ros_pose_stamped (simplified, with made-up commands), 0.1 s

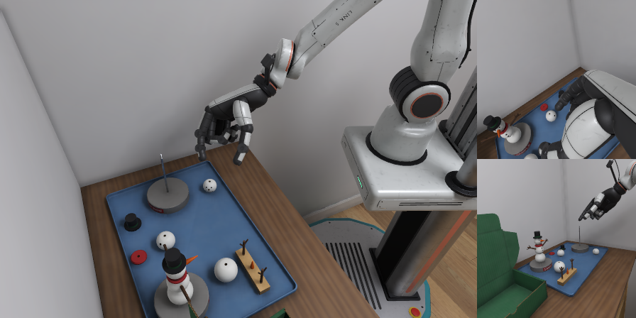R 571 128 270, 16 74 -66, 92 -36 -18, 47, tips 22 19 177, 22 113 178, 9 62 106, -14 57 93, -31 56 85. Base. Camera 544 743 814, -2 -74 -67, -100 2 1
pose: {position: {x: 0.5706, y: 0.1282, z: 0.2704}, orientation: {x: -0.771, y: -0.483, z: -0.288, w: 0.298}}
gripper: {position: 0.0472}
thumb: {thumb_x: 0.0216, thumb_y: 0.0191, thumb_z: 0.1766}
index: {index_x: 0.0216, index_y: 0.1131, index_z: 0.1781}
middle: {middle_x: 0.0086, middle_y: 0.0622, middle_z: 0.1055}
ring: {ring_x: -0.0138, ring_y: 0.0567, ring_z: 0.0935}
little: {little_x: -0.0305, little_y: 0.0556, little_z: 0.0847}
base: {forward: 0.0000, left: 0.0000, turn_left: 0.000}

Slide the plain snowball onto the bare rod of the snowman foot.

pose: {position: {x: 0.5655, y: 0.1670, z: 0.2335}, orientation: {x: -0.769, y: -0.480, z: -0.285, w: 0.311}}
gripper: {position: 0.0473}
thumb: {thumb_x: 0.0215, thumb_y: 0.0190, thumb_z: 0.1766}
index: {index_x: 0.0218, index_y: 0.1138, index_z: 0.1781}
middle: {middle_x: 0.0086, middle_y: 0.0621, middle_z: 0.1049}
ring: {ring_x: -0.0147, ring_y: 0.0568, ring_z: 0.0936}
little: {little_x: -0.0300, little_y: 0.0556, little_z: 0.0840}
base: {forward: -0.0001, left: 0.0001, turn_left: 0.000}
